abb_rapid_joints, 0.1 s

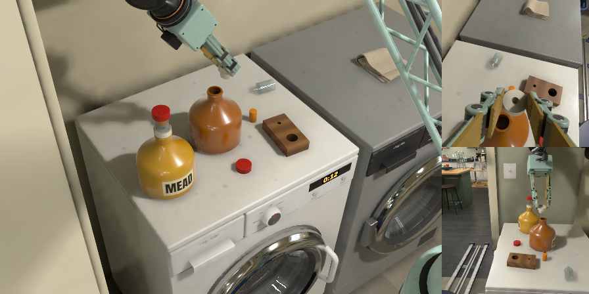R joints -19 34 103 -41 60 -51, 761 56 255, 6 -58 -81, -99 -12 1, 40. Torso joints 154. Camera -151 669 1020, 60 -40 -69, -55 -83 0
MoveAbsJ [-19.4,34.1,103.1,-40.8,59.6,-50.8], vmax, fine, tool0;
g_MoveTo 39.6;
Set_torso [154.1];

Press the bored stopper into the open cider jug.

MoveAbsJ [-23.4,38.3,102.1,-47.3,63.4,-43.5], vmax, fine, tool0;
g_MoveTo 30.2;
